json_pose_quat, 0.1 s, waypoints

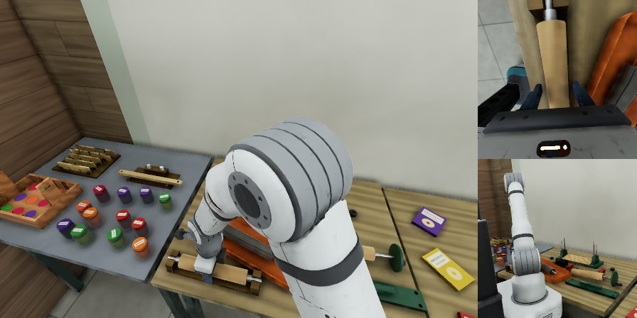R 241 397 42, 0 0 -100, 98 21 0, 62. Camera 0 188 728, 69 34 -63, 44 -90 0
{"arm": {"position": [0.241, 0.397, 0.042], "rotation": [0.001, -0.627, -0.779, 0.002], "gripper": 0.062}}

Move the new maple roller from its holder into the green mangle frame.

{"arm": {"position": [0.241, 0.397, 0.039], "rotation": [-0.002, -0.627, -0.779, 0.004]}}
